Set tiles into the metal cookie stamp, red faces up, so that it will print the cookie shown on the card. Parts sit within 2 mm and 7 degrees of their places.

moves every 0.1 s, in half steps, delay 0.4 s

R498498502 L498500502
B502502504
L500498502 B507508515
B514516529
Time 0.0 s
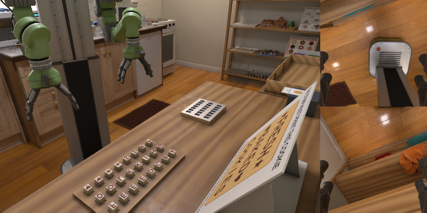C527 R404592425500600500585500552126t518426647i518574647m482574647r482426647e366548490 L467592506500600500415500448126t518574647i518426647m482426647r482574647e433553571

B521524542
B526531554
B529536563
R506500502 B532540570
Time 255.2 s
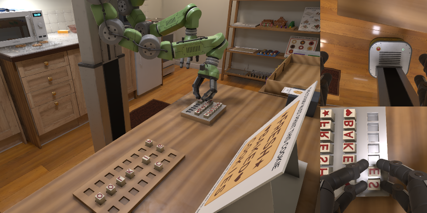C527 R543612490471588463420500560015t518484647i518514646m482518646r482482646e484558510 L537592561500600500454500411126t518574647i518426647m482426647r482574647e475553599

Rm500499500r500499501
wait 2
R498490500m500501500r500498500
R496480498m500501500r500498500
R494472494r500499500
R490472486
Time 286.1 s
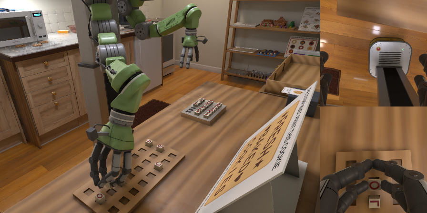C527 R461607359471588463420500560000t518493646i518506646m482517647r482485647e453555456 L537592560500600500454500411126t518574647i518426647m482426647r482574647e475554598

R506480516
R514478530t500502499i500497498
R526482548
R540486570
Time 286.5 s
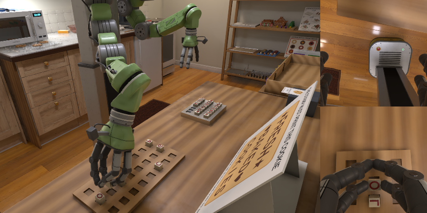C527 R461607360471588463420500560000t518493646i518506646m482517647r482485647e453555456 L537592560500600500454500411126t518574647i518426647m482426647r482574647e475554598

R548492584
R552496590
R552498592
R552500592
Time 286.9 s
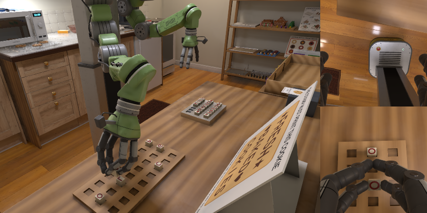C527 R466603367472588462420500560000t518493646i518506646m482517647r482485647e454557460 L537592560500600500454500411126t518574647i518426647m482426647r482574647e475554598

R552500590
R552500590
R552500592
R552500592
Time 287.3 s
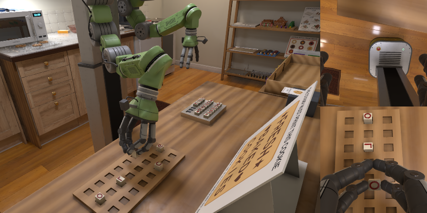C527 R478602386472588462420500560000t518493646i518506646m482517647r482485647e455561473 L537592561500600500454500411126t518574647i518426647m482426647r482574647e475554598

R552500592
R552500590
R552502590
R552500590
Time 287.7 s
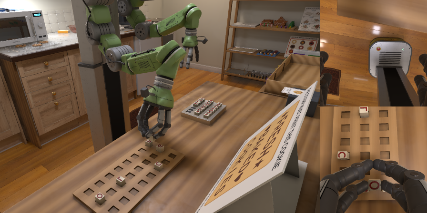C527 R489602406472588462420500560000t518493646i518506646m482517647r482485647e456563484 L537592561500600500454500411126t518574647i518426647m482426647r482574647e475554598

R552500590
R554500590
R552500590
R552500590
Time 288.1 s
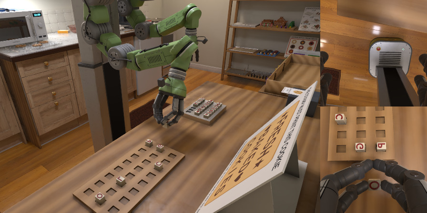C527 R501603425472588462420500560000t518493646i518506646m482517647r482485647e457564491 L537592561500600500454500411126t518574647i518426647m482426647r482574647e475554598

R552500590
R552498590
R550500588
R546504580
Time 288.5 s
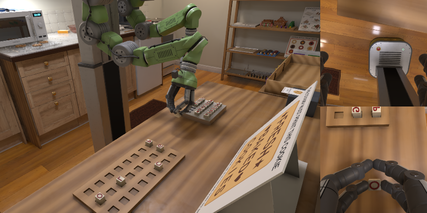C527 R513602444471588462420500560000t518493646i518506646m482517647r482485647e460562496 L537592561500600500454500411126t518574647i518426647m482426647r482574647e475554598

R538508570
R528510552
R518510534
R508506516
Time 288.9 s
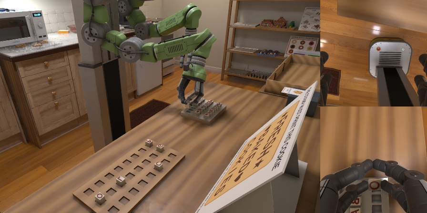C527 R524603463471588462420500560000t518493646i518506646m482517647r482485647e466559501 L537592561500600500454500411126t518574647i518426647m482426647r482574647e475554598

hold
R498498500
R498498500
hold
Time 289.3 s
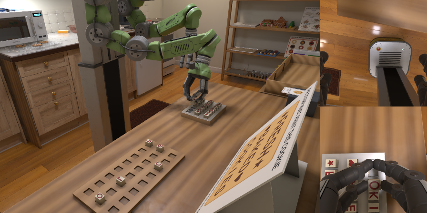C527 R530605473471588462420500560000t518493646i518506646m482517647r482485647e472558504 L537592561500600500454500411126t518574647i518426647m482426647r482574647e475554598

hold
R498500498
hold
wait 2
R498504498
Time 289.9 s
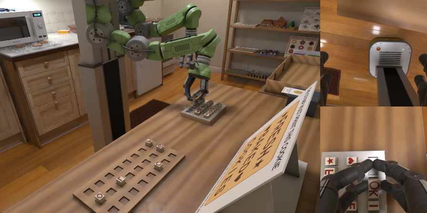C527 R531605473471588463420500560000t518493646i518506646m482517647r482485647e472558504 L537592561500600500454500411126t518574647i518426647m482426647r482574647e475554598

R500510498
R500514498
R498516500
R498518500
R498516500
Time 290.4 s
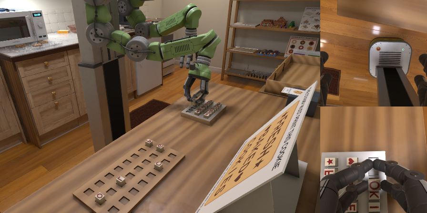C527 R531606473471588463420500560000t518493646i518506646m482517647r482485647e472559504 L537592561500600500454500411126t518574647i518426647m482426647r482574647e475554598

R498512502
R498508500
R498504500
hold
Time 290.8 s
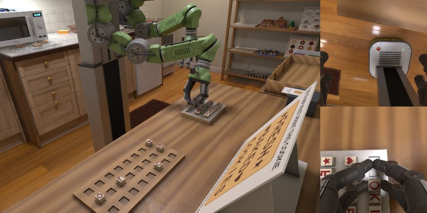C527 R531610472471588463420500560000t518493646i518506646m482517647r482485647e472561504 L537592561500600500454500411126t518574647i518426647m482426647r482574647e475554598

hold
hold
Rt500498500i500501500m500497499r500503499
Rt500492501i500508501m500500499r500499500
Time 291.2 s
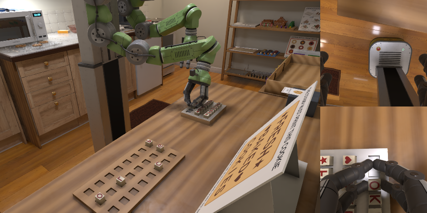C527 R531612472471588463420500560000t518493646i518506646m482517647r482485647e472562504 L537592561500600500454500411126t518574647i518426647m482426647r482574647e475554598

Rt500488501i500513501m500503500r500496500
Ri500512501r500495500
Rt500494500i500508500
Rr500498500
R498500500r500498500
hold
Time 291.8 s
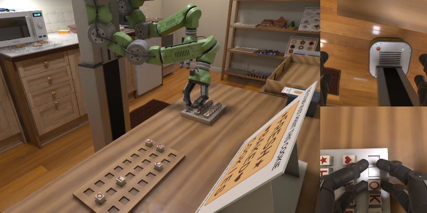C527 R531612473471588463420500560014t518484647i518514647m482519646r482482647e472562504 L537592561500600500454500411126t518574647i518426647m482426647r482574647e475554598

hold
R498490500i500501500r500497501
R498480500
R494472494r500499500
R490470486
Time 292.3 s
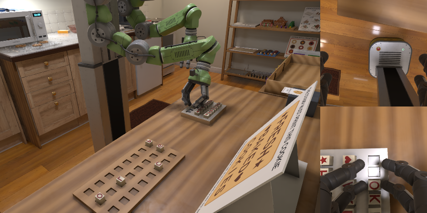C527 R531612473472588463420500560024t518480647i518520646m482520646r482481646e472562504 L537592561500600500454500411126t518574647i518426647m482426647r482574647e475554598

R478476470r500501500
R466484450
R454492428
R446496412
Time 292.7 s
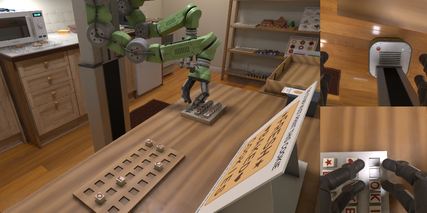C527 R530607472472588463420500560024t518480647i518520646m482520646r482479647e472560503 L537592561500600500454500411126t518574647i518426647m482426647r482574647e475554598

R442498406
R442498406
R440500408
R442500408
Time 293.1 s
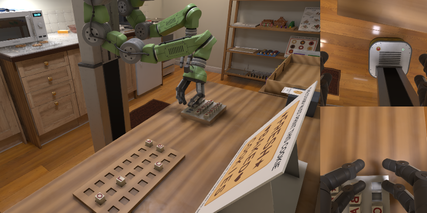C527 R522605459472589463420500560024t518480647i518521647m482520646r482479647e467560501 L537592561500600500454500411126t518574647i518426647m482426647r482574647e475554598

R442500408
R442498408
R442498408
R442498406
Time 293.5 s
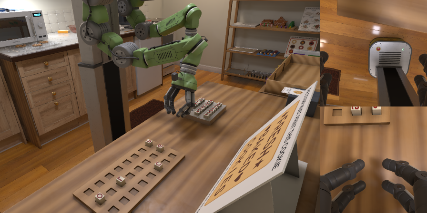C527 R510605439472589463420499560024t518480647i518521647m482520646r482479647e460563496 L537592561500600500454500411126t518574647i518426647m482426647r482574647e475554598

R442498406
R442498408
R442498408
R444498408
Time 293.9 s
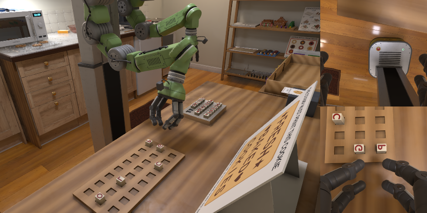C527 R497605418471589463420499560024t518480647i518521647m482520646r482479647e457564490 L537592561500600500454500411126t518574647i518426647m482426647r482574647e475554598

R444498408
R442498408
R442498408
R444498408
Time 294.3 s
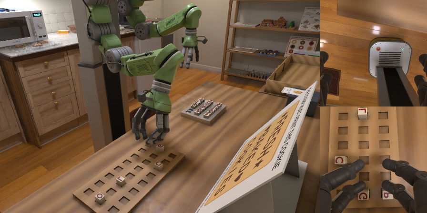C527 R484605398471589463420499561024t518480647i518521647m482520646r482479647e456564482 L537592561500600500454500411126t518574647i518426647m482426647r482574647e475554598

R444496408
R444498410
R450504420
R456510430
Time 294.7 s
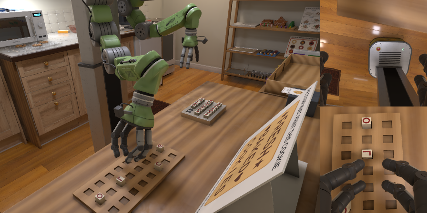C527 R471605378471589464420499561024t518480647i518521647m482520646r482479647e455561470 L537592561500600500454500411126t518574647i518426647m482426647r482574647e475554598

R468514448
R480514466
R490506486
hold
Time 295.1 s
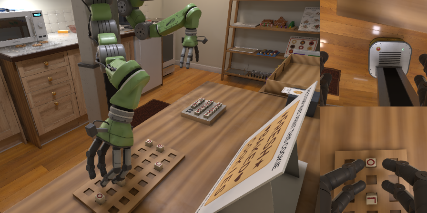C527 R460606359471589464420499561025t518480647i518521647m482520646r482479647e453556456 L537592560500600500454500411126t518574647i518426647m482426647r482574647e475554598

R500498504
hold
hold
hold
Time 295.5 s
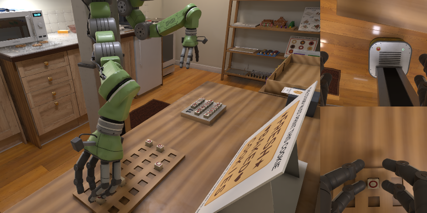C527 R455608352471588463420499560024t518480647i518521647m482520646r482479647e452552450 L537592560500600500454500411126t518574647i518426647m482426647r482574647e475554598

hold
R502496504
hold
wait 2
R498506502
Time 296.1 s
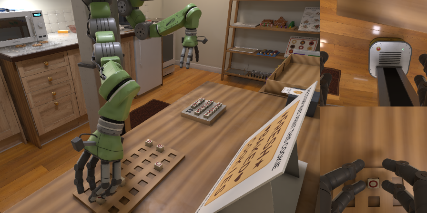C527 R456609352471588463420500560024t518480647i518521647m482520646r482479647e452553450 L537592560500600500453500411126t518574647i518426647m482426647r482574647e475554598

R498516502
R500520502
R500516502t500503500i500497500m500498500r500504500
R500510504t500506500i500495500m500495500r500506500
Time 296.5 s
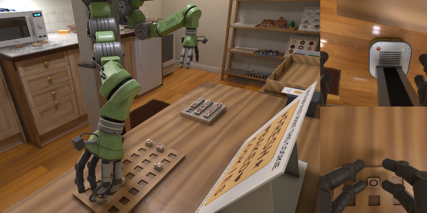C527 R456609352471588463420500560024t518480647i518521647m482520646r482479647e452553450 L537592561500600500454500411126t518574647i518426647m482426647r482574647e475554598

R498506504
Rt500506500i500495500m500495500r500506500
Rt500505500i500495500m500501500r500501500
Rt500505500i500495500m500501500r500501499
